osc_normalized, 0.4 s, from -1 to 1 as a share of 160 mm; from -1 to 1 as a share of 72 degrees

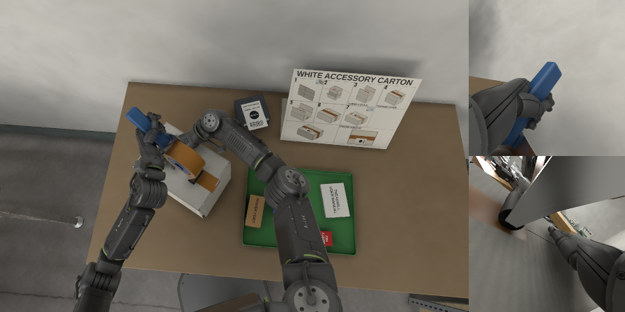R 555 -33 158, 0 28 -96, -17 95 27, 26, tips 47 87 62, 23 121 81, 4 130 85, -15 122 81, -33 102 73. L 587 -33 407, 63 -77 13, -77 -59 25, 0, tips 30 -57 86, 17 -39 94, 5 -24 70, -6 -20 71, -17 -26 71. Base. Camera 211 -116 1066, 31 -9 -95, -30 -95 0

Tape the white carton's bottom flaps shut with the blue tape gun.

[0.000, 0.000, 0.000, 0.000, 0.000, 0.000, 0.74, 0.000, 0.000, 0.000, -0.006, -0.004, 0.004, 0.000, 0.000, 0.000, 0.000, 0.000, 0.000, 0.004, -0.004, 0.002, 0.000, 0.000, 0.000, 0.000, 0.000, 0.000, 1.00, 0.000, 0.000, 0.000, 0.000, 0.000, 0.000, 0.000, 0.000, 0.000, 0.000, 0.000, 0.000, 0.000, 0.000, 0.000, 0.000, 0.000, 0.000]
